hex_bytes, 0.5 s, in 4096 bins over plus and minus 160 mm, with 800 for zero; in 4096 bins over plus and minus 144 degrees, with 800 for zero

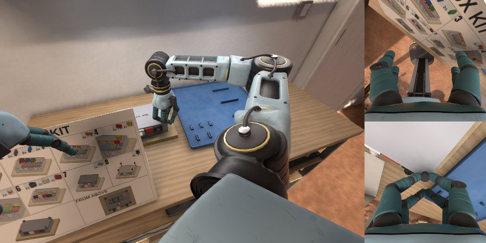R -58 447 454, 6 100 -4, 59 0 81, 10, tips 18 -14 130, 19 13 130, -19 6 127, -19 -4 127. L -279 278 145, 0 100 0, 51 0 86, 112, tips 19 66 131, 19 -66 131, -19 -66 131, -19 66 131. Base. Head -59 45. Camera 544, 0 71 71, 100 0 0

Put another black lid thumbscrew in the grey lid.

8627357FA84E800B68FFF800800800800800800800800800800800800800800800800800800000800800800800800800800800800800800800800800800800800
